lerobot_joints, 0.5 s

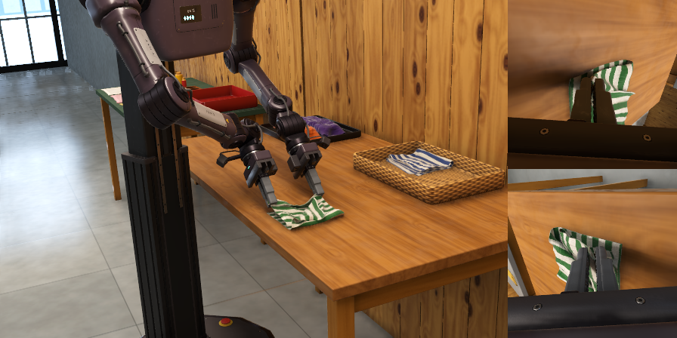R joints 37 4 -117 85 6 -98 38, 306 33 36, 65 -28 -71, -65 28 -71, 8. L joints -36 24 -15 107 -5 -21 -79, 356 164 32, 65 -28 -71, 65 -28 70, 3. Torso joints 880. Base. Camera 1283 -1042 588, -66 69 -30, 73 68 -6
{"right_j1.pos": 37.3, "right_j2.pos": 4.0, "right_j3.pos": -116.6, "right_j4.pos": 84.9, "right_j5.pos": 6.4, "right_j6.pos": -98.1, "right_j7.pos": 38.0, "right_grip.pos": 7, "left_j1.pos": -35.9, "left_j2.pos": 24.2, "left_j3.pos": -15.0, "left_j4.pos": 107.0, "left_j5.pos": -4.6, "left_j6.pos": -20.6, "left_j7.pos": -79.3, "left_grip.pos": 3, "t1.pos": 880.3, "forward.pos": 0.0, "left.pos": 0.0, "turn_left.pos": 0.0}

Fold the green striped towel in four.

{"right_j1.pos": 37.4, "right_j2.pos": 3.9, "right_j3.pos": -116.9, "right_j4.pos": 84.6, "right_j5.pos": 6.6, "right_j6.pos": -97.9, "right_j7.pos": 38.3, "right_grip.pos": 21, "left_j1.pos": -35.6, "left_j2.pos": 24.4, "left_j3.pos": -14.7, "left_j4.pos": 106.3, "left_j5.pos": -5.1, "left_j6.pos": -20.2, "left_j7.pos": -78.8, "left_grip.pos": 16, "t1.pos": 880.3, "forward.pos": 0.0, "left.pos": 0.0, "turn_left.pos": 0.0}
